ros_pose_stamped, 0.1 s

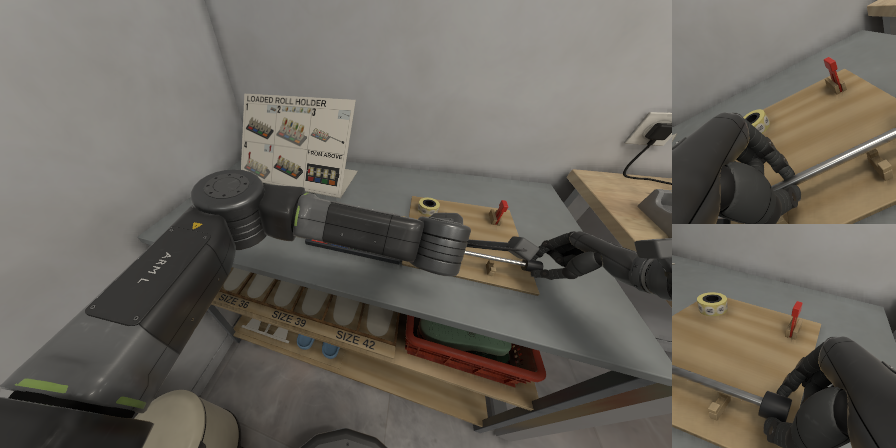R 537 -302 875, 16 49 -86, 99 -7 14, 11, tips 15 28 124, 15 64 125, 7 44 63, -10 43 56, -22 41 51. L 549 -137 875, 23 -27 -93, -96 7 -26, 0, tips 15 -37 124, 17 -57 125, 7 -45 62, -10 -43 56, -22 -42 51. Base. Camera 166 18 1266, 71 20 -67, 23 -97 -4
right_pose: {position: {x: 0.5370, y: -0.3018, z: 0.8746}, orientation: {x: -0.694, y: -0.669, z: -0.234, w: 0.126}}
right_gripper: {position: 0.0108}
right_thumb: {thumb_x: 0.0150, thumb_y: 0.0284, thumb_z: 0.1244}
right_index: {index_x: 0.0151, index_y: 0.0639, index_z: 0.1253}
right_middle: {middle_x: 0.0069, middle_y: 0.0445, middle_z: 0.0628}
right_ring: {ring_x: -0.0098, ring_y: 0.0429, ring_z: 0.0559}
right_little: {little_x: -0.0217, little_y: 0.0415, little_z: 0.0511}
left_pose: {position: {x: 0.5492, y: -0.1370, z: 0.8747}, orientation: {x: 0.655, y: -0.733, z: 0.183, w: 0.004}}
left_gripper: {position: 0.0000}
left_thumb: {thumb_x: 0.0153, thumb_y: -0.0368, thumb_z: 0.1239}
left_index: {index_x: 0.0166, index_y: -0.0569, index_z: 0.1252}
left_middle: {middle_x: 0.0066, middle_y: -0.0449, middle_z: 0.0624}
left_ring: {ring_x: -0.0100, ring_y: -0.0432, ring_z: 0.0556}
left_little: {little_x: -0.0219, little_y: -0.0418, little_z: 0.0508}
base: {forward: 0.0000, left: 0.0000, turn_left: 0.000}

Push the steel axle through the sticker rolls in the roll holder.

right_pose: {position: {x: 0.5480, y: -0.2976, z: 0.8752}, orientation: {x: -0.692, y: -0.671, z: -0.234, w: 0.127}}
right_gripper: {position: 0.0000}
right_thumb: {thumb_x: 0.0163, thumb_y: 0.0406, thumb_z: 0.1213}
right_index: {index_x: 0.0167, index_y: 0.0524, index_z: 0.1226}
right_middle: {middle_x: 0.0069, middle_y: 0.0440, middle_z: 0.0634}
right_ring: {ring_x: -0.0100, ring_y: 0.0424, ring_z: 0.0561}
right_little: {little_x: -0.0213, little_y: 0.0415, little_z: 0.0510}
left_pose: {position: {x: 0.5604, y: -0.1327, z: 0.8751}, orientation: {x: 0.655, y: -0.733, z: 0.183, w: 0.004}}
left_thumb: {thumb_x: 0.0162, thumb_y: -0.0470, thumb_z: 0.1205}
left_index: {index_x: 0.0180, index_y: -0.0472, index_z: 0.1217}
left_middle: {middle_x: 0.0066, middle_y: -0.0448, middle_z: 0.0623}
left_ring: {ring_x: -0.0102, ring_y: -0.0435, ring_z: 0.0553}
left_little: {little_x: -0.0215, little_y: -0.0418, little_z: 0.0508}
